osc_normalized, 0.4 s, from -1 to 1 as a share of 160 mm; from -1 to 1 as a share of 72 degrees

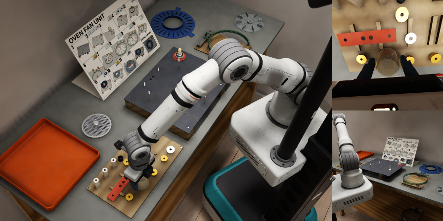R 130 604 42, 0 0 -100, 43 -90 0, 62. Base. Camera -401 826 1170, 52 -32 -79, -52 -85 0

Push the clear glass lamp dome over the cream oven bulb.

[0.000, 0.001, -0.002, 0.000, 0.000, 0.000, 0.33, 0.000, 0.000, 0.000]
